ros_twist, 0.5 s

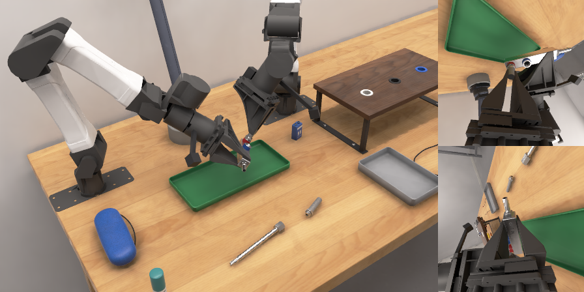R 301 -15 106, 53 64 -56, -16 -57 -80, 22. L 242 58 128, -17 -57 -81, 48 -76 43, 12. Camera 997 -481 767, -70 41 -59, 54 84 -5

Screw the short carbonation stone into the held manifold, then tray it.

right_twist: {linear: {x: 0.000, y: 0.001, z: 0.001}, angular: {x: 0.00, y: 0.00, z: 0.00}}
right_gripper: {position: 0.012}
left_twist: {linear: {x: -0.001, y: 0.002, z: -0.002}, angular: {x: -0.01, y: -0.06, z: -0.07}}
left_gripper: {position: 0.028}
